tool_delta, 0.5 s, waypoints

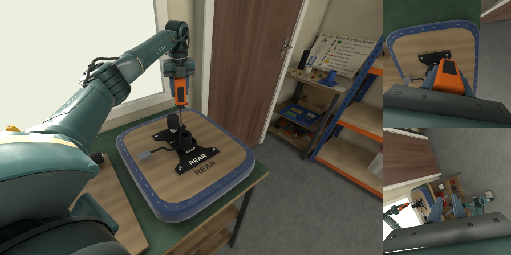R 561 266 -48, -21 77 60, 35 64 -69, 24. L -46 319 634, 0 100 -1, 96 0 26, 42. Base. Head 38 38. Camera 558, 0 61 79, 100 0 0

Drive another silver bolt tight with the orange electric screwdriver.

R501499501500500500500 L501497514500499498491 B500500500
